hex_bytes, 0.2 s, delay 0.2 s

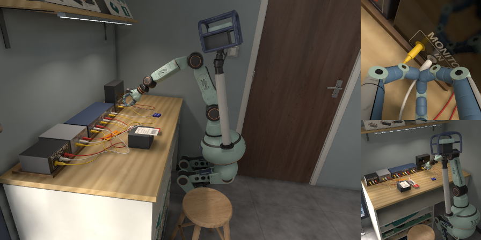R -362 525 1454, -70 72 -4, -20 -15 97, 0, tips 0 -10 133, 4 2 130, -8 6 134. Base. Camera 569, 3 39 92, 100 -7 0

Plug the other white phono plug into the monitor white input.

82F81E83C80F8207ECFA8800800800800800800800800800800800800
